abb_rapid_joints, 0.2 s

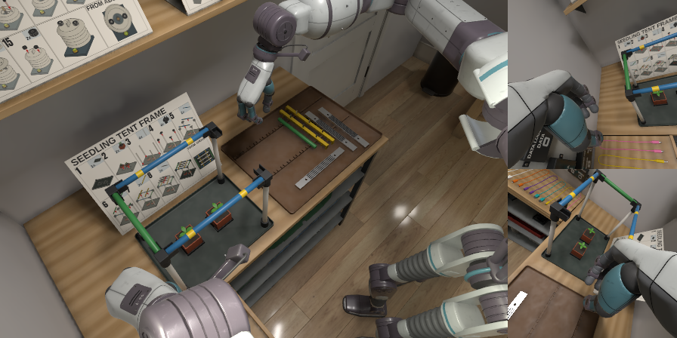R joints 89 79 -72 116 92 -69 -9, 559 -379 306, -16 -16 -97, 68 69 -22, 20, tips 22 38 153, 34 78 154, 9 79 154. L joints 141 53 -123 112 85 -50 41, 698 200 437, 0 0 -100, -94 34 0, 36, tips 21 -30 154, 34 -86 155, 9 -86 154. Torso joints 536. Base. Camera 532 303 1003, 4 -57 -82, -100 -6 -1
T_ROB_R: MoveAbsJ [88.5,78.9,-72.4,116.2,92.1,-69.4,-9.2], vmax, fine, tool0;
T_ROB_R: g_MoveTo 19.8;
T_ROB_R: Set_thumb [21.5,37.8,153.3];
T_ROB_R: Set_index [34.1,77.5,154.2];
T_ROB_R: Set_middle [8.9,78.6,154.2];
T_ROB_L: MoveAbsJ [141.4,53.0,-123.4,111.6,85.4,-49.9,41.1], vmax, fine, tool0;
T_ROB_L: g_MoveTo 35.9;
T_ROB_L: Set_thumb [21.2,-29.7,153.6];
T_ROB_L: Set_index [33.6,-86.0,154.6];
T_ROB_L: Set_middle [9.2,-86.1,154.4];
Set_torso [535.6];
Set_base [0.0,0.0,0.0];

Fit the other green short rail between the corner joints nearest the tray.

T_ROB_R: MoveAbsJ [85.2,84.5,-73.2,117.3,93.3,-65.6,-14.1], vmax, fine, tool0;
T_ROB_R: Set_thumb [21.1,37.7,152.6];
T_ROB_R: Set_index [34.2,77.7,154.2];
T_ROB_R: Set_middle [8.9,78.7,154.2];
T_ROB_L: MoveAbsJ [141.4,52.9,-123.4,111.6,85.4,-49.9,41.1], vmax, fine, tool0;
T_ROB_L: g_MoveTo 35.8;
T_ROB_L: Set_thumb [21.2,-29.1,153.6];
T_ROB_L: Set_index [33.7,-86.6,154.6];
T_ROB_L: Set_middle [8.5,-86.3,154.3];
Set_base [-0.1,0.1,0.0];
